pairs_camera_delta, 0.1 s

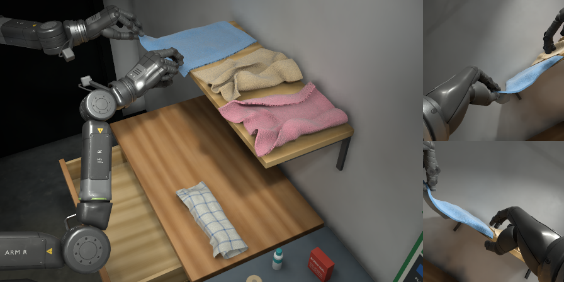R -96 -172 1150, 63 0 78, 39 -87 -31, 40, tips 15 19 124, 24 74 126, 6 74 125, -10 40 66, -21 39 60. L -200 -294 1268, 81 22 54, -50 73 46, 0, tips 15 -38 125, 25 -51 126, 9 -52 126, -10 -43 56, -22 -42 51. Base. Camera 1771, -1 -73 -68

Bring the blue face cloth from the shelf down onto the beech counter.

R: position x=+5 y=+2 z=+2 rotation rx=+0.2 ry=-0.6 rz=-0.9 grip=+1 thumb thumb_x=+0 thumb_y=+0 thumb_z=+0 index index_x=+0 index_y=+0 index_z=+0 middle middle_x=+0 middle_y=+0 middle_z=+0 ring ring_x=+0 ring_y=-1 ring_z=-1 little little_x=+0 little_y=+0 little_z=+0 | L: position x=+0 y=+0 z=+0 thumb thumb_x=+2 thumb_y=-25 thumb_z=-10 index index_x=-5 index_y=+13 index_z=-5 middle middle_x=-3 middle_y=+13 middle_z=-7 ring ring_x=+0 ring_y=+0 ring_z=+0 little little_x=+0 little_y=+0 little_z=+0
